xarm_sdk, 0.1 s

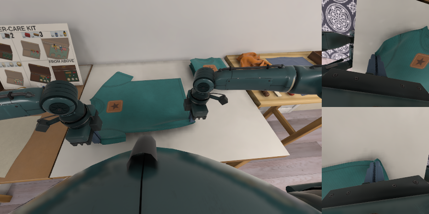R 404 -169 822, -1 0 -100, -100 1 1, 4. L 324 194 869, -1 0 -100, 100 -1 -1, 3. Base. Head -6 52. Camera 105 -7 1297, 62 -6 -78, -10 -100 0
right.set_servo_cartesian([403.8, -168.6, 822.2, 179.7, 0.2, -90.5])
right.set_gripper_position(28)
left.set_servo_cartesian([324.1, 193.9, 869.2, -179.6, 0.1, 89.4])
left.set_gripper_position(25)
base.move(0.0, 0.0, 0.0)
head.move(-5.6, 51.6)

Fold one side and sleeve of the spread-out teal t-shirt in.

right.set_servo_cartesian([391.9, -168.3, 836.5, 179.4, 0.1, -90.5])
right.set_gripper_position(0)
left.set_servo_cartesian([322.6, 194.1, 897.7, -179.4, 0.0, 89.4])
left.set_gripper_position(2)
base.move(-0.2, 0.1, 0.0)
